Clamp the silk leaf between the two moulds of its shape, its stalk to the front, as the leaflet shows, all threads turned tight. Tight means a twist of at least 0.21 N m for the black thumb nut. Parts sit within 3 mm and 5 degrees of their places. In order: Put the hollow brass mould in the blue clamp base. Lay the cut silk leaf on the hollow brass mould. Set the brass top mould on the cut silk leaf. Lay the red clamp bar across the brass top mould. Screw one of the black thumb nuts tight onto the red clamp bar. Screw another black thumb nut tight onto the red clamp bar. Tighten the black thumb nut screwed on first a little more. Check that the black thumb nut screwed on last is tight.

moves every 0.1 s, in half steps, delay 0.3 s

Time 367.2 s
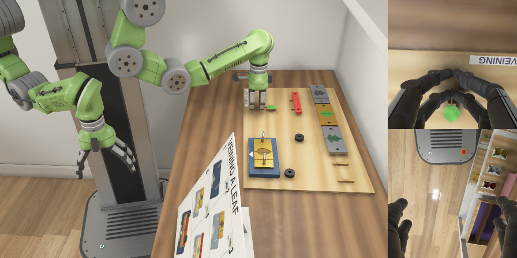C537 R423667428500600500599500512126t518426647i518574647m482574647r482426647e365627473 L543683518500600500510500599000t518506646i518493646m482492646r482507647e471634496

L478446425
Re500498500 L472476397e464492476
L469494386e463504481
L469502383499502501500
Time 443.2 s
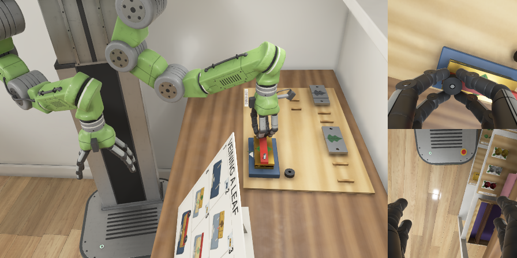C537 R423667428500600500599500512126t518426647i518574647m482574647r482426647e365626473 L540671464500600500517500402012t519515646i518486646m482487645r482513646e471635486

Lt500499500
Lr500499500
Lm500501500
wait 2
L499482499500494500500
L501466493500482500500
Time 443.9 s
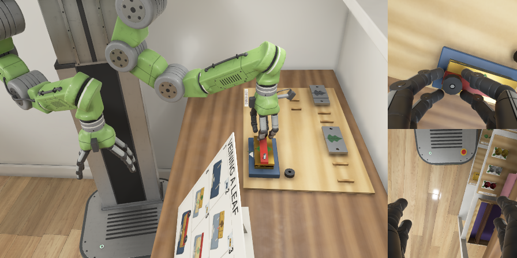C537 R423667428500600500599500512126t518426647i518574647m482574647r482426647e365626473 L540671464500600500517500402024t518520647i518480647m482480647r482520647e471635486

L507464484500460500500
L511472474500436500500
L514480469500422500500
L515490464499414499500
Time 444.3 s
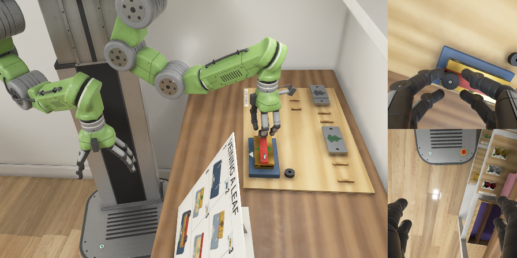C537 R423667428500600500599500512126t518426647i518574647m482574647r482426647e365626473 L540667463500600500527500404024t518520647i518480647m482480647r482520647e472632486

L514496466499412499500
L515498467500412500500e518488487
L514498469500412500500e520494486
L514500469501410499500
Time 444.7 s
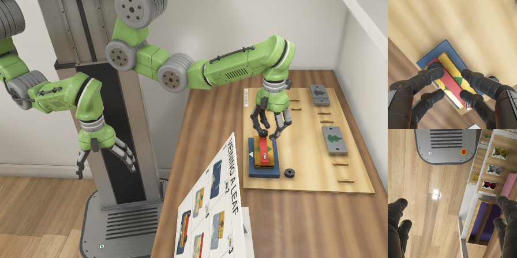C537 R423667428500600500599500512126t518426647i518574647m482574647r482426647e365626473 L543664456500600500577500436024t518520647i518480647m482480647r482520647e475625484

L512500470500410497500e517492486
L512500470499412499500e517494486
L514500469499412499500
L514502469499410499500
